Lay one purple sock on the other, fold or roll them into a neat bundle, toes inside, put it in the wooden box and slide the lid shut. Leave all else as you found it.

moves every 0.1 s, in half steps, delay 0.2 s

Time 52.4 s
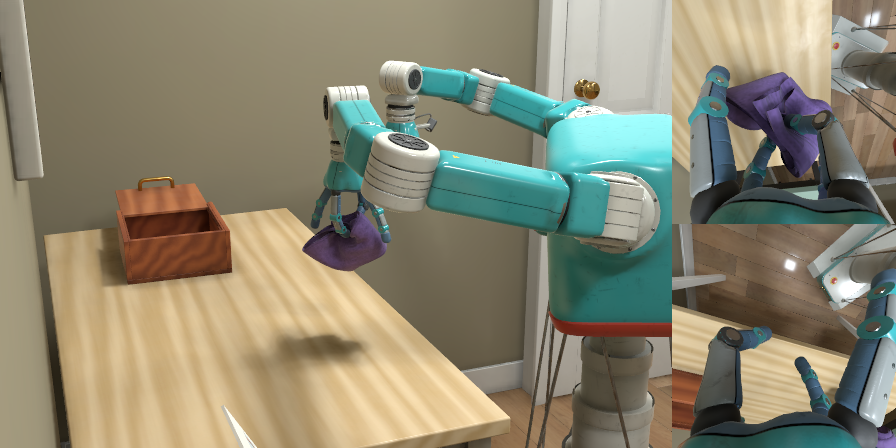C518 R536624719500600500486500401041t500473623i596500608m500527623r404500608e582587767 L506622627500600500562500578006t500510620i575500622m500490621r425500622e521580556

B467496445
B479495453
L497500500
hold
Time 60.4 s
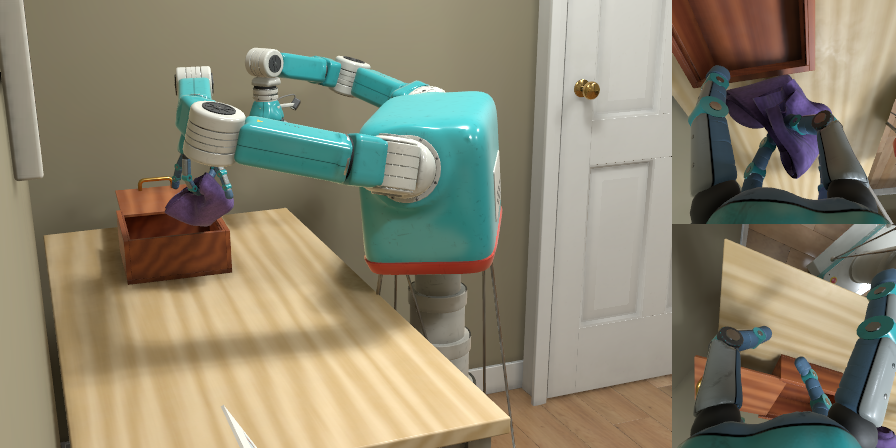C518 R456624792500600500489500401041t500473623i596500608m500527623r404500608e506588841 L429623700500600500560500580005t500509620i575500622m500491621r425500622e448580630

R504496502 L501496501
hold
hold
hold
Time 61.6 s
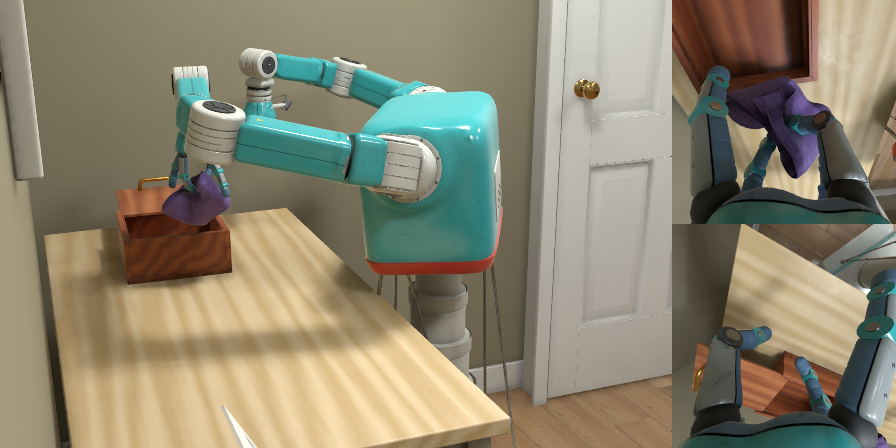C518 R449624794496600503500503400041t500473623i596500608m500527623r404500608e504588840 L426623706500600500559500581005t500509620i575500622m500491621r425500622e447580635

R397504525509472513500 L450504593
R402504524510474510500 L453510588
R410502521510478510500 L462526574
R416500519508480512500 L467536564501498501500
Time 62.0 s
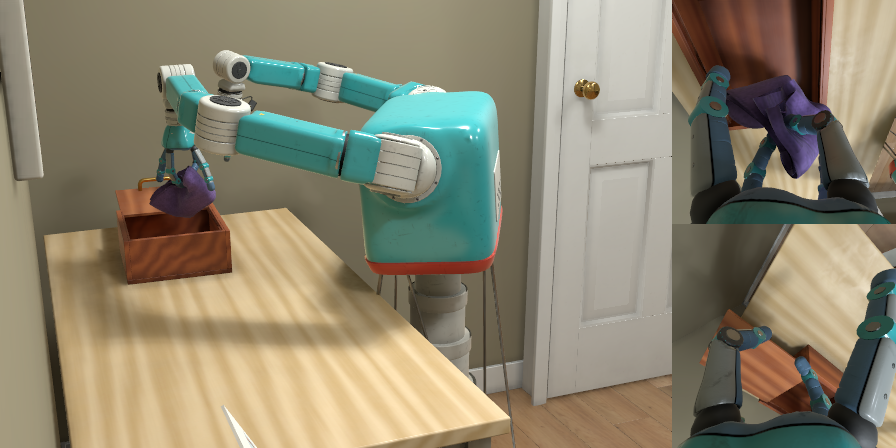C518 R427626799487599508521511403041t500473623i596500608m500527623r404500608e496590832 L416625725501600500559500581005t500509620i575500622m500491621r425500622e447582657

R413502518508478512500 L476558550506498500500
R406504522510472510500 L489592529510498496500
R409508520510476510500 L493612504515498489500
R420512514 L489608488517498486500
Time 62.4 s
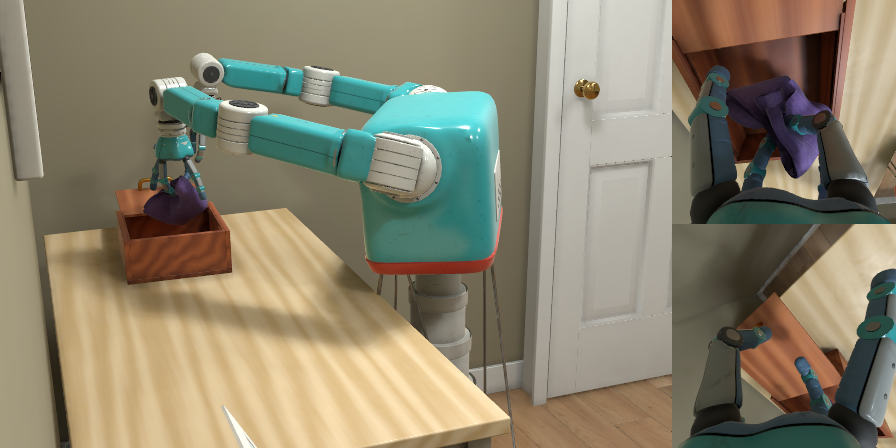C518 R408627804479597511535518408041t500473623i596500608m500527623r404500608e487590822 L410636738501600502559498581005t500509620i575500622m500491621r425500622e454587678

R444516514 L485588478517498489500
R469520507501500501500 L481564468514500492500
R487516504 L478540465509500495500
R497506500 L482524473
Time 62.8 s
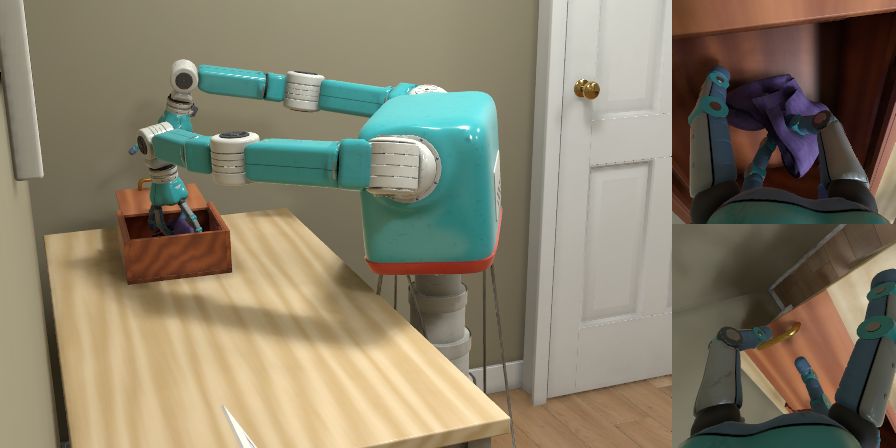C518 R392631807475596512542522412041t500473623i596500608m500527623r404500608e478591804 L407659734510598515557482580005t500509620i575500622m500491621r425500622e450603672

L489512483
hold
L500500497
L501498499
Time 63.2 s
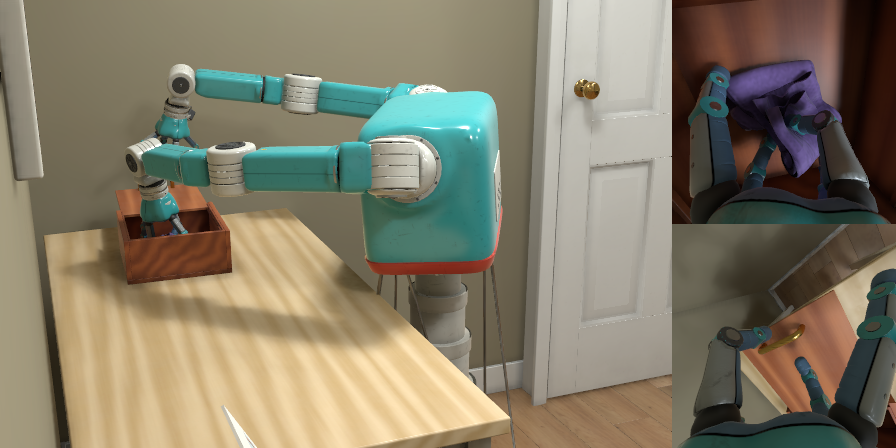C518 R392633807475596512542522412041t500473623i596500608m500527623r404500608e477592803 L404663730512598516557480580005t500509620i575500622m500491621r425500622e450605671

hold
hold
hold
L499498496t500476480i501500499m500536464r499500499
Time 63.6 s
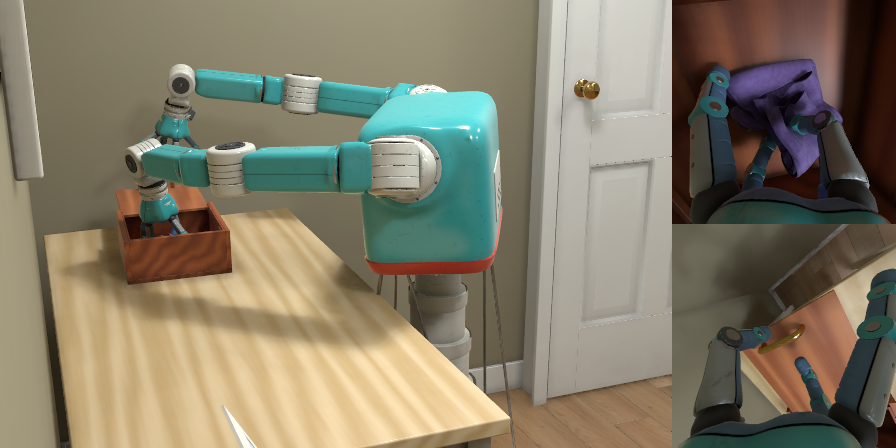C518 R392633807475596512542522412041t500473623i596500608m500527623r404500608e477592803 L404663730511598516557480580005t500509620i575500622m500491621r425500622e450606671

L496496493t500489492i509500495m500520484r491500495
L497496491t500510501i516500490m500493499r483500490
L496492493t500519503i515500491m500481502
L499482496496500504500t500520503i511500492m500478502r489500492
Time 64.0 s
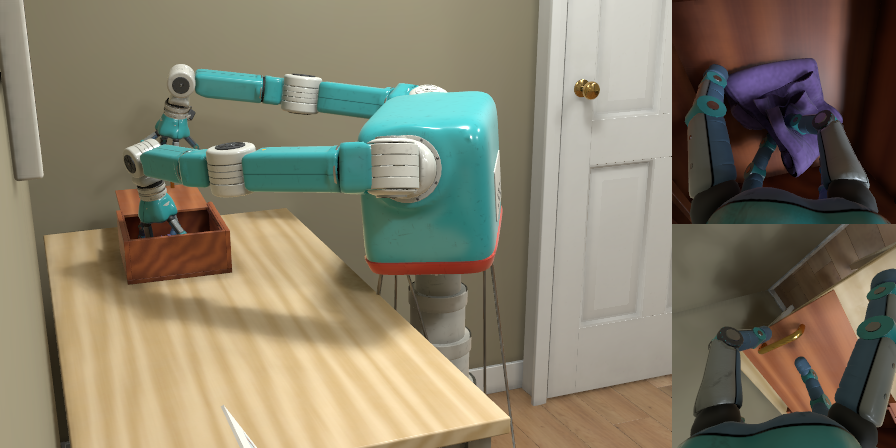C518 R392633807475596512542522412041t500473623i596500608m500527623r404500608e477592803 L403663729511598516557480580009t500512620i582500618m500490621r417500618e449605670

L503468500491500505500t500517503i508500494m500481503r493500494
L504452502488500508500t500505501i506500495m500492501
L504438502488500508500t500499500i504500497m500499500
L504422499488500508500t500494498i501500499m500508498r499500499
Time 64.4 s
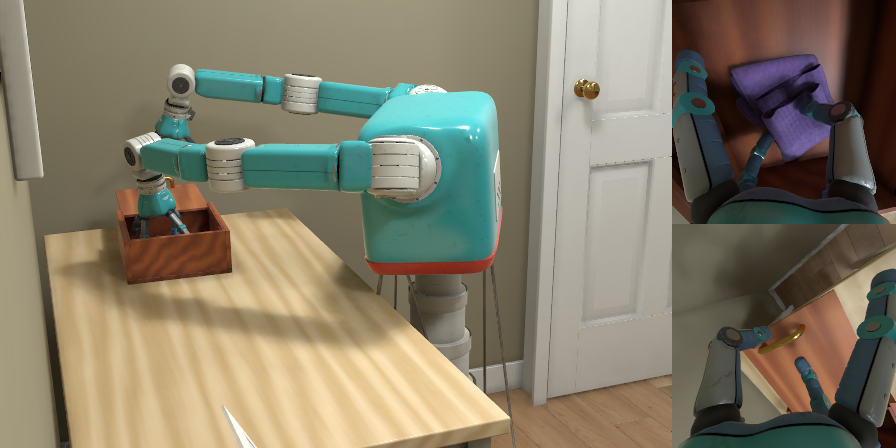C518 R392633807475596512542522412041t500473623i596500608m500527623r404500608e477592803 L403657728508599511557487581050t500532623i594500610m500469623r406500610e449602670

L506412495490500507500t500487495i496500503m500519493r503500503
L516416482490500507500t500496499i500500501m500505499r499500500
L526428470490500507500t500503502i501500499m500495502
L528444466494500505500
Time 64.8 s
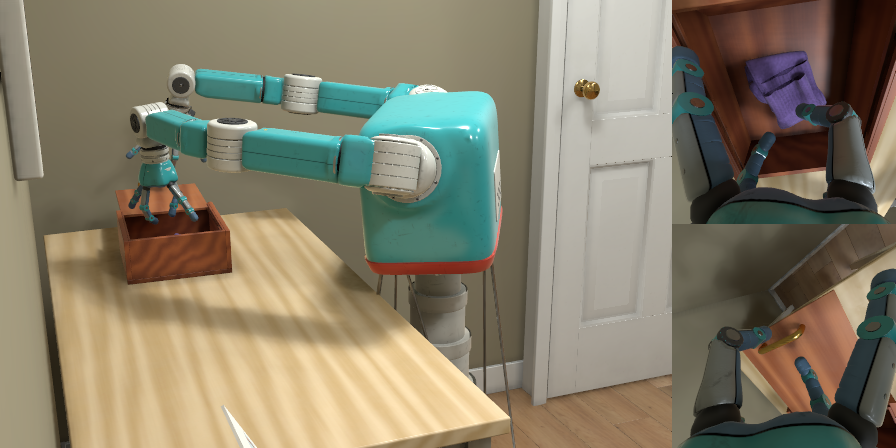C518 R392633807475596512542522412041t500473623i596500608m500527623r404500608e477592803 L404640727502600503558496581028t500522620i594500610m500481619r405500610e449591669

L525458471i502500499r499500499
L518478484
L507492493499500499500r498500498
hold
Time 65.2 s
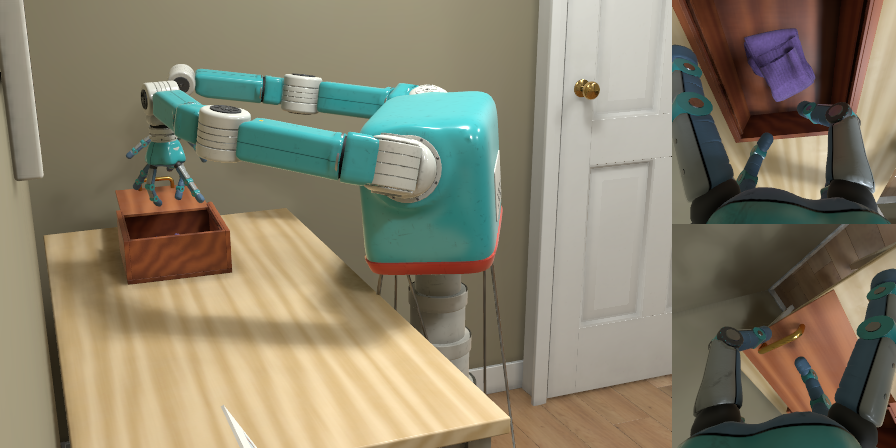C518 R392633807475596512542522412041t500473623i596500608m500527623r404500608e477592803 L409632721499600501558500581043t500529623i597500608m500472623r405500610e447586659

hold
hold
L503496500
hold
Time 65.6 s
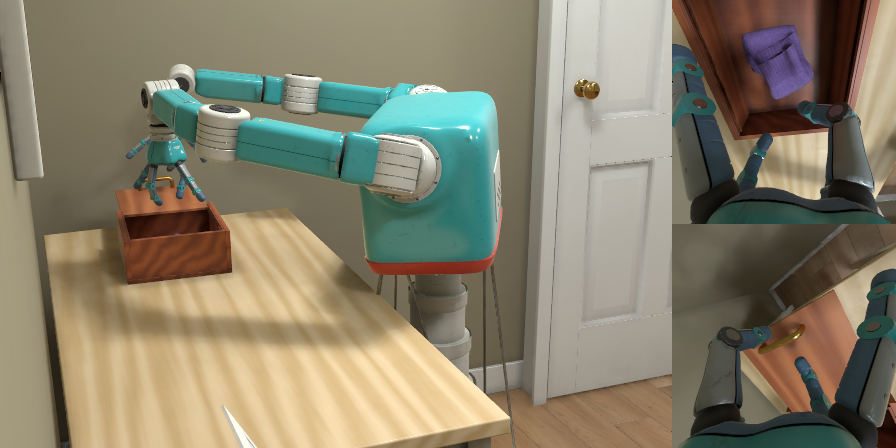C518 R392633807475596512542522412041t500473623i596500608m500527623r404500608e477592803 L409632721500600500558500582044t500529624i596500608m500472623r405500610e447586659

L509498486500490500500
L518500467500478500500
L527500444500470500500
L535500432500468500500
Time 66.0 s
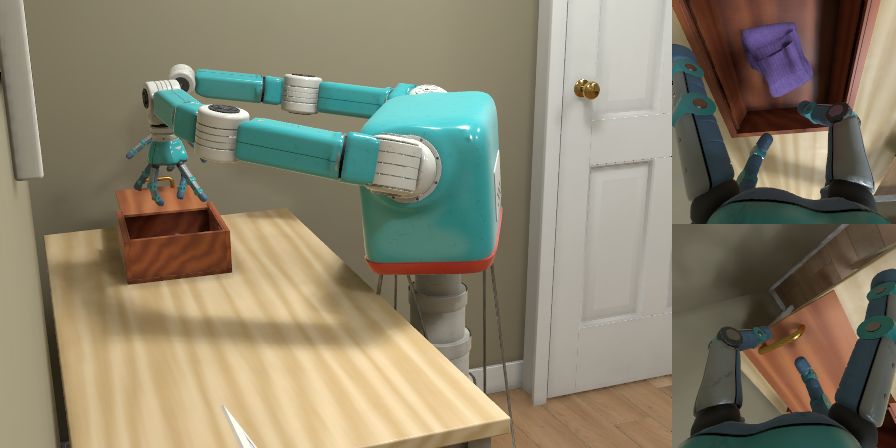C518 R392633807475596512542522412041t500473623i596500608m500527623r404500608e477592803 L410632718500600500552500586044t500529624i596500608m500472623r405500610e446586655

L542502419500466500500
L548504408500466500500
R501506499 L550516407500468500500
R503516497497500500500 L547536415500468500500
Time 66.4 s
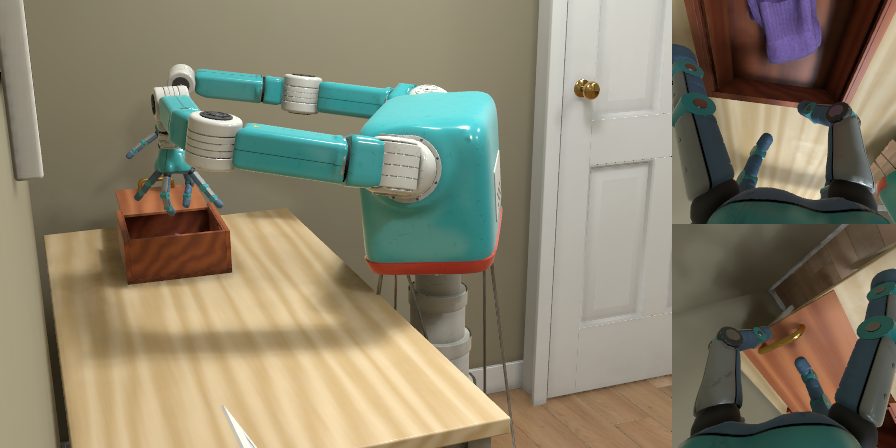C518 R392633807475596512542522412041t500473623i596500608m500527623r404500608e477592803 L418633701500600500529500596044t500529624i596500608m500472623r405500610e446585633

R503530494 L533556444499468499500
R504540493496500498500 L515570481500468497500
R503538494 L501568507500478500500
R502526496 L498554518500490500500
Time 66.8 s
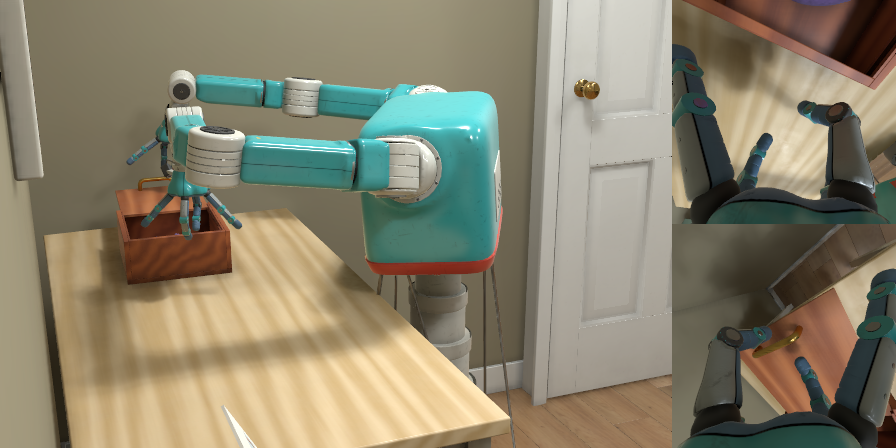C518 R392639806475596510542520412041t500473623i596500608m500527623r404500608e477596804 L425644689500600500505500600044t500529624i596500608m500472623r405500610e448590619

R505512487 L497534520
R508502476e505498509 L497518517
R514498462 L498506513
R517496448
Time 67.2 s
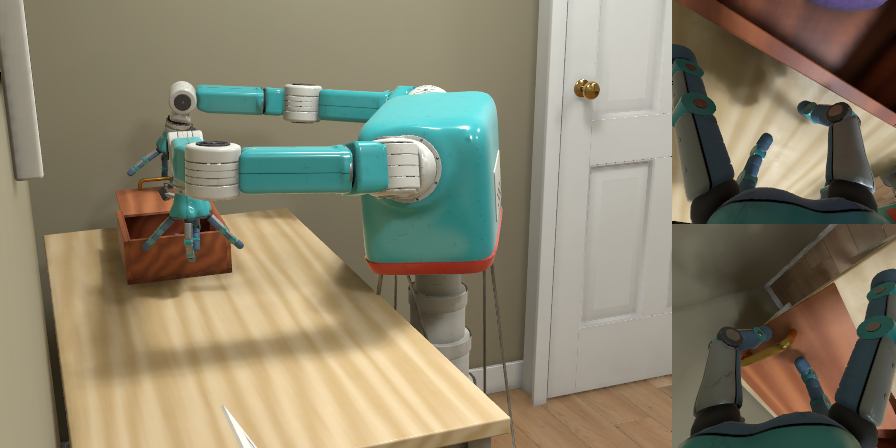C518 R392643804475596510542520412041t500473623i596500608m500527623r404500608e478598805 L424653692500600500501500600044t500529624i596500608m500472623r405500610e447594622

R521498429
R525496413t500504499
R527496406t500505499
R527498403t500506499
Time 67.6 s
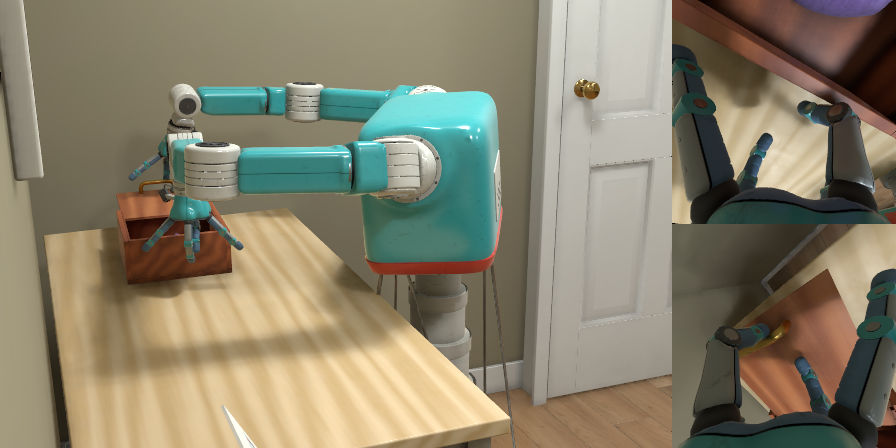C518 R396643792475596510542520411044t500470624i596500608m500527623r404500608e478597807 L424654693500600500501500600044t500529624i596500608m500472623r405500610e447595624

R526498402
R527496403t500507498
R525496413e490494469
R521496426
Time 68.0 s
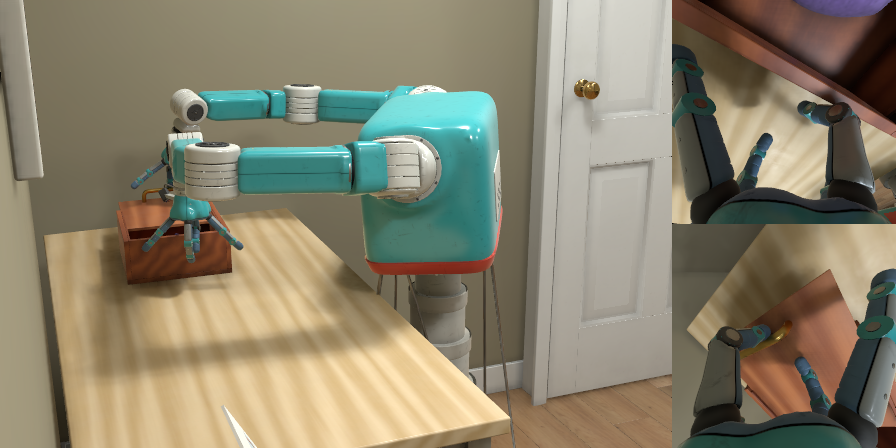C518 R402643770475596511542521412042t500472624i596500608m500527623r404500608e477598802 L424654693500600500501500600044t500529624i596500608m500472623r405500610e447595624

R516494441
R511496457t500505499
R508496473
hold
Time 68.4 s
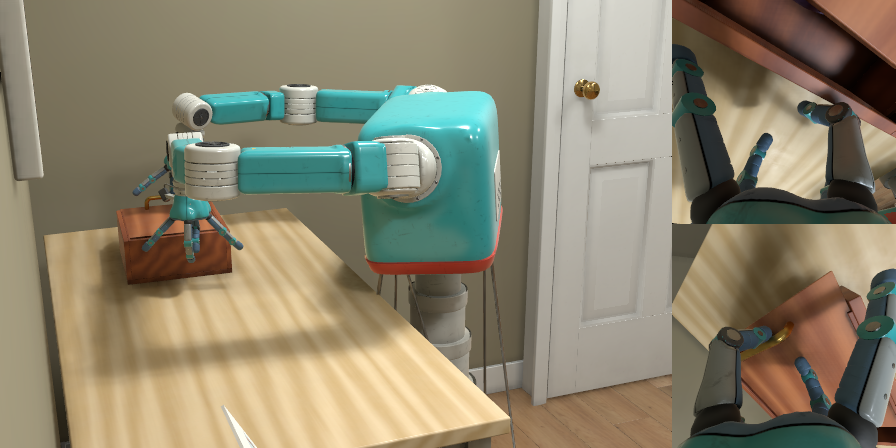C518 R405643758476596511542520411041t500473623i596500608m500527623r404500608e475597797 L424654693500600500501500600044t500529624i596500608m500472623r405500610e447595624

R502496496
hold
hold
hold
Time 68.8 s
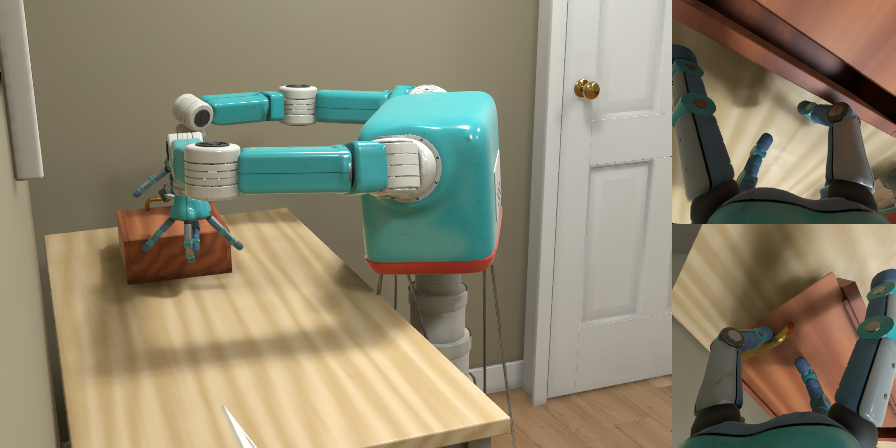C518 R405643757476596511542520411040t500474623i596500608m500527623r404500608e475597796 L424654693500600500501500600044t500529624i596500608m500472623r405500610e447595624

hold
L501496499
Rt500503498
hold
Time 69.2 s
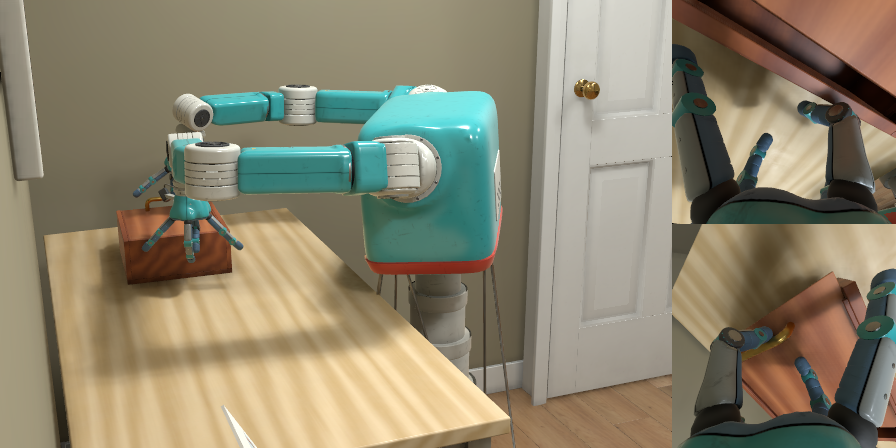C518 R405643757476596511542520411040t500474623i596500608m500527623r404500608e475597796 L424654693500600500501500600044t500529624i596500608m500472623r405500610e447595624

hold
Rt500503499
R502496496500498500500
R502494493
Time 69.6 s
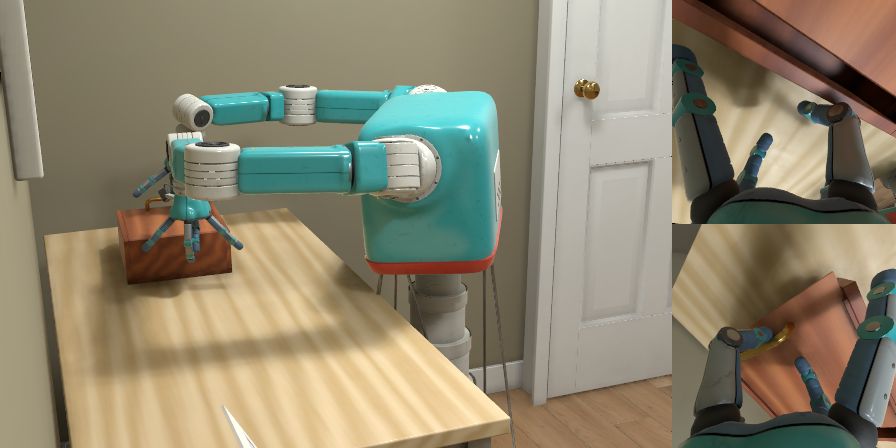C518 R405643757476596511542520411040t500474623i596500608m500527623r404500608e475597796 L424654693500600500501500600044t500529624i596500608m500472623r405500610e447595624

R502494490
R503496489
R505496487
R505496487
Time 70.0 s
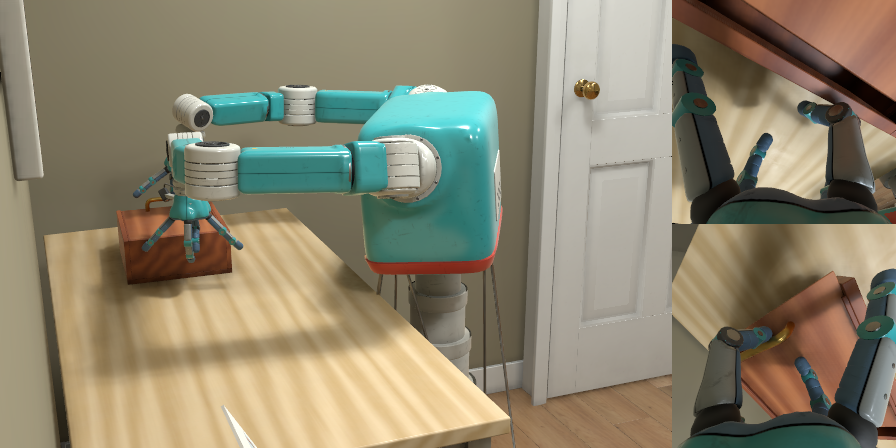C518 R406643756476596510542520412041t500473623i596500608m500527623r404500608e475597796 L424654693500600500501500600044t500529624i596500608m500472623r405500610e447595624

R503494489
R503494489
R503494489
R505496487
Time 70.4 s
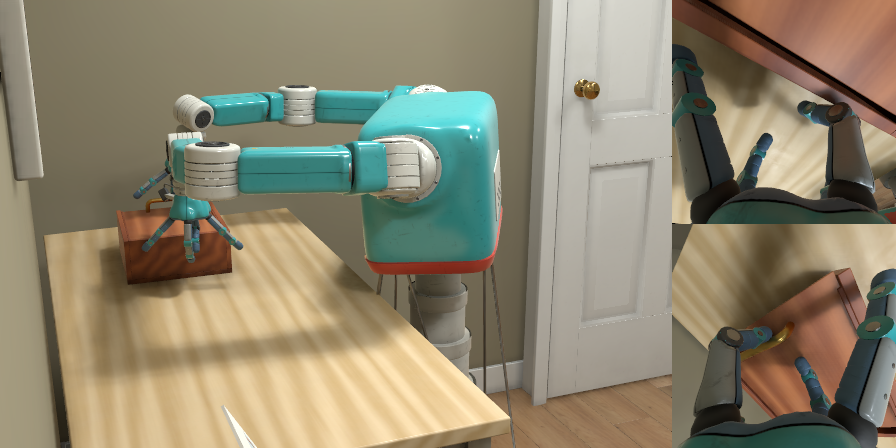C518 R406643754476596510542520412041t500473623i596500608m500527623r404500608e475597795 L424654693500600500501500600044t500529624i596500608m500472623r405500610e447595624

R505496487t500503500
R505496487
R503494486
R503496486t500506498
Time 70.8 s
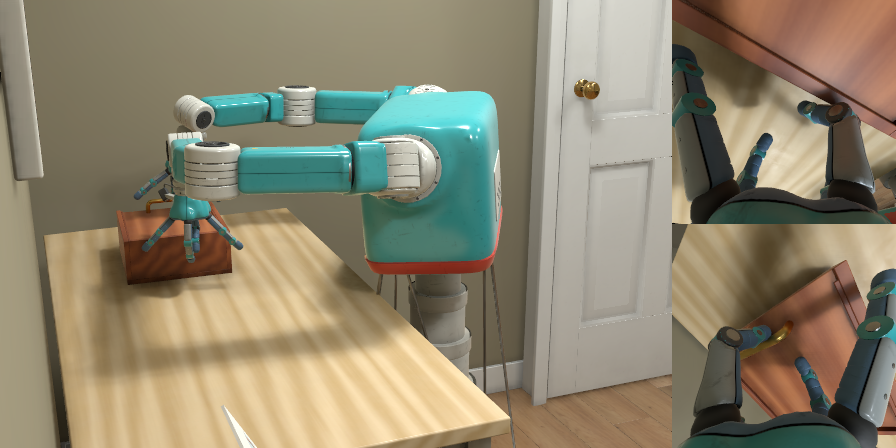C518 R407643752476596511542520412042t500471624i596500608m500527623r404500608e474597794 L424654693500600500501500600044t500529624i596500608m500472623r405500610e447595624

R505496485t500507498
R505496485t500508497 Lt500501500
R505496485t500510497
R505496482t500512496 Lt500503500
